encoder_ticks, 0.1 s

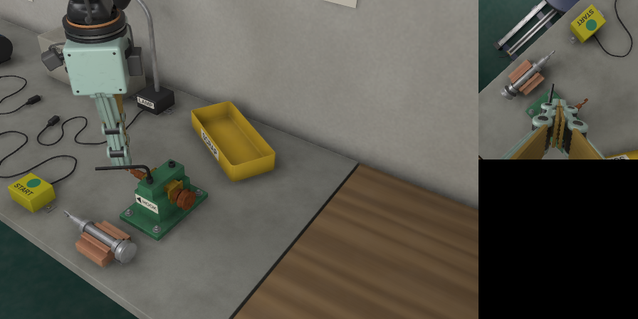R joints -41 40 111 1 28 1, 569 477 935, 0 1 -100, -64 76 1, 0. Torso joints 164. Camera 1135 33 1482, -45 64 -62, 82 58 1
1577,2501,3315,2056,2372,2055,0,164

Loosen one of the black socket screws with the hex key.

1576,2502,3311,2052,2378,2061,0,164
